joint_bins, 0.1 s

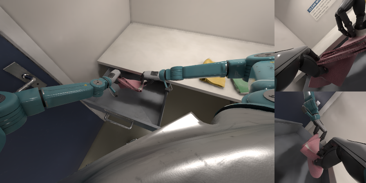R joints 59 71 -88 111 27 -2 37, 470 -223 822, 29 29 -91, 64 65 41, 3, tips 15 32 125, 21 50 126, 3 50 127. L joints 84 10 -115 80 -7 -27 101, 567 -94 819, 31 -31 -90, -64 63 -44, 3, tips 20 -29 125, 21 -49 125, 5 -46 125. Torso joints 275. Base. Head -25 58. Camera 143 -29 1315, 48 -22 -85, -42 -91 0

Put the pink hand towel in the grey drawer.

113 127 145 130 123 124 131 0 128 128 128 128 128 128 128 128 128 120 125 137 117 116 137 129 0 128 128 128 128 128 128 128 128 128 128 128 128 128 128 128
